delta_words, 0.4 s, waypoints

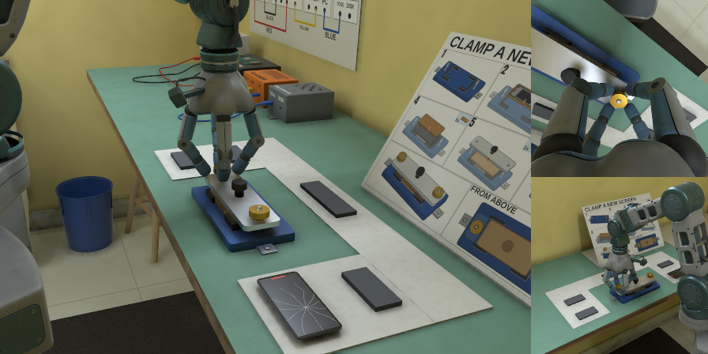R -66 332 839, 0 100 0, -17 0 99, 33, tips 0 -26 158, 26 0 158, 0 26 157, -26 0 158. Base. Camera 387, 1 39 92, 100 -2 0

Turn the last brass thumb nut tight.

R right 1 ccw 57 close 1t500500500i500500500m500500500r500500500
